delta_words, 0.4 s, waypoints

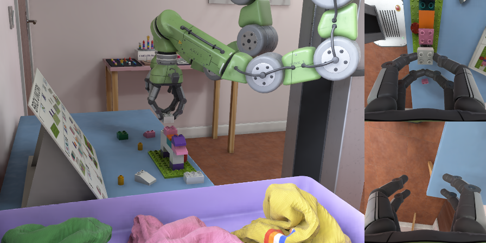R -72 361 1605, 0 100 0, -86 0 -50, 70, tips 18 -43 147, 18 44 147, -18 43 147, -18 -43 146. L -41 327 1160, -1 100 0, -95 0 -32, 25, tips 18 20 146, 18 -21 146, -18 -5 141, -18 5 140. Base. Camera 460, 1 29 96, 100 -3 0

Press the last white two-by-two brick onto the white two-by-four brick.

R right 0 close 1t500500500i500500500r500500500 L down 3 tipaway 0 close 15t500469484i500542476m500523486r500477486
